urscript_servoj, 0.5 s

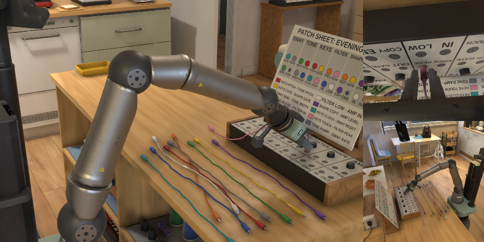R joints 9 15 1 99 13 21 -17, 672 -68 84, 71 -1 -71, 2 100 0, 18. Torso joints 269. Base. Camera -234 -982 677, 45 80 -39, 87 -49 0
servoj([0.1498, 0.2647, 0.0143, 1.7321, 0.2278, 0.3748, -0.3007])
rq_move(214)
set_torso([0.269])
set_base([0.000, 0.000, 0.0000])

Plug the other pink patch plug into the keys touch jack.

servoj([0.1204, 0.0725, -0.0061, 1.8026, 0.1603, 0.5044, -0.2025])
set_base([0.000, 0.000, 0.0001])
